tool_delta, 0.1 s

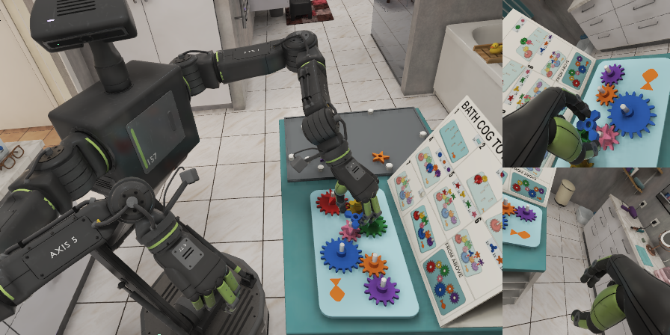R -134 557 333, -1 100 0, 82 1 -58, 45, tips 15 17 124, 24 76 125, 7 77 125, -10 40 66, -22 39 59. L 157 644 563, 0 100 1, -71 -1 70, 38, tips 15 -20 125, 23 -71 125, 7 -74 126, -10 -41 60, -21 -40 55. Base. Camera 738, -8 64 76, 99 12 0

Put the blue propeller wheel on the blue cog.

R500500500500500500501t500499499i500500500m500501500r500500500l500500500 L532480501501500503496t499497500i501499500m499502500r500500501l501500500 B500500500
